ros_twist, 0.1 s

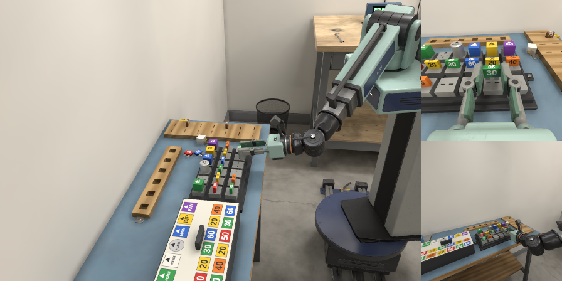R 606 261 904, 96 -24 -17, -24 -97 0, 28. Base. Camera 709 1254 1588, 0 -84 -54, -100 3 -6

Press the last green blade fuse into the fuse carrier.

twist: {linear: {x: 0.000, y: 0.000, z: 0.000}, angular: {x: 0.00, y: 0.00, z: 0.00}}
gripper: {position: 0.000}
cmd_vel: {linear: {x: 0.000, y: 0.000}, angular: {z: 0.00}}
